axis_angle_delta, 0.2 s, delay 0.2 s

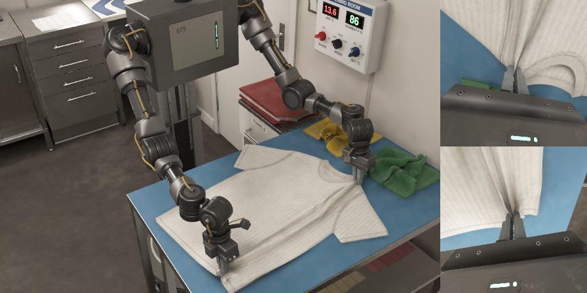R 678 -298 864, 10 0 -99, 99 6 10, 4. L 641 317 866, 11 1 -99, -99 -5 -11, 5. Base. Camera 1455 -796 1959, -68 45 -58, 57 82 -4

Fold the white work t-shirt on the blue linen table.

right position: 0.3 -0.2 3.1; rotation: 0.05 -1.00 0.01 8.0; gripper: 0.0
left position: 0.5 -0.1 3.2; rotation: 0.04 -1.00 -0.06 8.0; gripper: 0.2
base: 0.0 0.0 0.0
